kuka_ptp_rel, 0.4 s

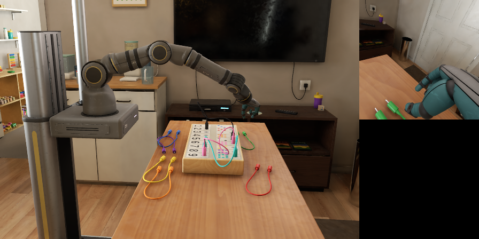R joints -4 64 0 54 52 40 -41, 667 159 99, -15 43 -89, 95 32 0, 16, tips 13 19 104, 13 59 105, 6 36 62. Torso joints 577. Base. Camera 520 -1268 465, -10 96 -26, 99 11 0

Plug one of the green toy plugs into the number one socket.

PTP_REL {A1 -0.38, A2 5.23, A3 2.15, A4 -2.00, A5 1.00, A6 -3.37, A7 -2.38}
GRIP(16.2)
